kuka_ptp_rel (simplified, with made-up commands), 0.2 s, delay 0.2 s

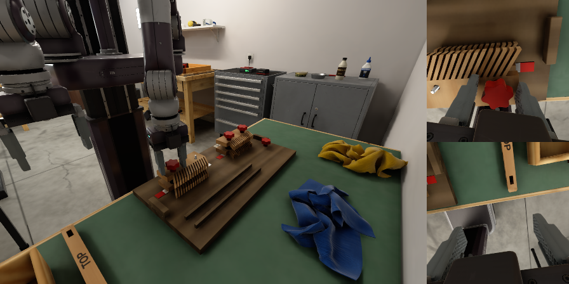R joints 26 19 31 123 2 7 -27, 301 -305 206, 1 0 -100, -1 -100 0, 94. L joints -42 53 29 77 -1 22 26, 374 -88 89, -1 1 -100, -28 -96 -1, 52. Torso joints 826. Base. Camera 755 -355 395, -58 68 -46, 76 64 -1

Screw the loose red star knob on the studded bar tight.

L: PTP_REL {A1 0.10, A2 0.14, A3 0.02, A4 -0.49, A5 0.57, A6 0.70, A7 24.85}
